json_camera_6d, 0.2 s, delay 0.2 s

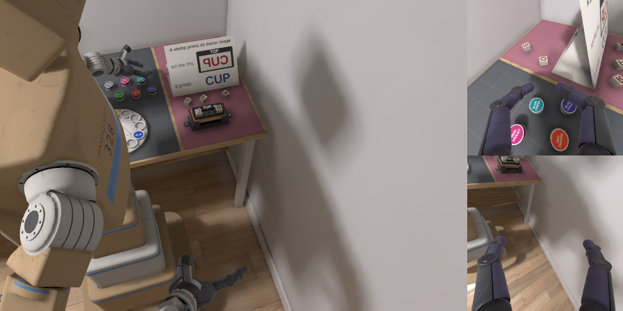R -48 254 827, 33 -19 93, 95 9 -31, 126, tips 0 -74 146, 0 74 147. L -351 -341 1408, 51 -15 85, 73 59 -34, 37, tips 0 27 146, 0 -27 147. Base. Camera 1090, 6 -55 -83
{"right": {"position": [-0.048, 0.254, 0.827], "rotation": [0.019, -0.977, -0.212, 0.945, 0.086, -0.315], "gripper": 0.126, "thumb": [0.000, -0.074, 0.146], "index": [0.000, 0.074, 0.147]}, "left": {"position": [-0.351, -0.341, 1.408], "rotation": [0.452, -0.794, -0.406, 0.734, 0.590, -0.337], "gripper": 0.037, "thumb": [0.000, 0.027, 0.146], "index": [0.000, -0.027, 0.147]}, "base": [0.000, 0.000, 0.000]}

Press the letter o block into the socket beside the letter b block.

{"right": {"position": [-0.048, 0.253, 0.827], "rotation": [0.019, -0.977, -0.212, 0.945, 0.086, -0.314], "gripper": 0.126, "thumb": [0.000, -0.074, 0.146], "index": [0.000, 0.074, 0.147]}, "left": {"position": [-0.335, -0.394, 1.452], "rotation": [0.350, -0.808, -0.475, 0.813, 0.514, -0.275], "gripper": 0.037, "thumb": [0.000, 0.027, 0.146], "index": [0.000, -0.027, 0.147]}, "base": [0.000, 0.000, 0.000]}
